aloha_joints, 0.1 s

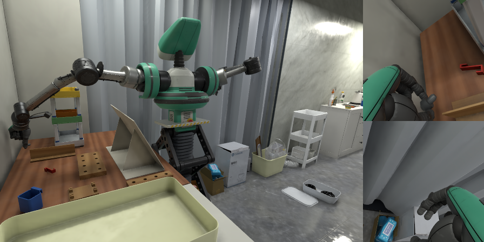R joints 65 137 -61 128 -85 47 -153, 303 -524 296, 1 -1 -100, 91 -41 1, 36, tips 15 21 124, 24 73 126, 6 73 126, -10 40 66, -21 39 60. L joints 53 109 -104 62 6 36 90, 185 791 82, 1 7 -100, -97 -24 -3, 7, tips 15 -31 124, 15 -63 125, 7 -44 63, -10 -42 56, -22 -42 51. Torso joints 273. Base. Camera -1011 601 479, 83 -50 -25, -51 -86 4
[0.924, 1.906, -1.816, 1.075, 0.113, 0.623, 1.562, 0.08, 0.015, -0.031, 0.124, 0.015, -0.063, 0.125, 0.007, -0.044, 0.063, -0.010, -0.042, 0.056, -0.022, -0.042, 0.051, 1.134, 2.385, -1.064, 2.233, -1.480, 0.826, -2.673, 0.38, 0.015, 0.021, 0.124, 0.024, 0.073, 0.126, 0.006, 0.073, 0.126, -0.010, 0.040, 0.066, -0.021, 0.039, 0.060, 0.273, 0.000, 0.000, 0.000]

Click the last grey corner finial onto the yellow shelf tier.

[0.862, 2.020, -1.773, 1.273, 0.126, 0.448, 1.665, 0.00, 0.017, -0.046, 0.120, 0.017, -0.049, 0.120, 0.007, -0.044, 0.063, -0.011, -0.042, 0.056, -0.021, -0.042, 0.051, 1.134, 2.385, -1.065, 2.232, -1.480, 0.826, -2.674, 0.37, 0.015, 0.022, 0.124, 0.024, 0.073, 0.126, 0.006, 0.073, 0.126, -0.010, 0.040, 0.065, -0.021, 0.039, 0.060, 0.273, 0.000, 0.000, 0.000]
